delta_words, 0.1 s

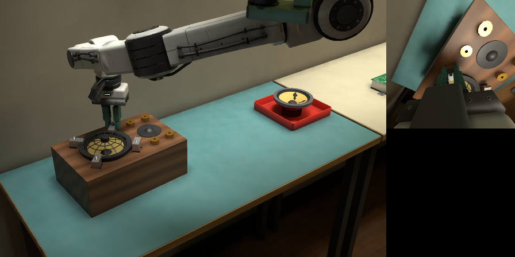R -229 703 1202, 0 100 0, 99 0 -11, 17. Base. Camera 1650, 0 51 86, 100 0 0

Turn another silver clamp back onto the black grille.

R right 0 tipaway 0 open 12 B500500500
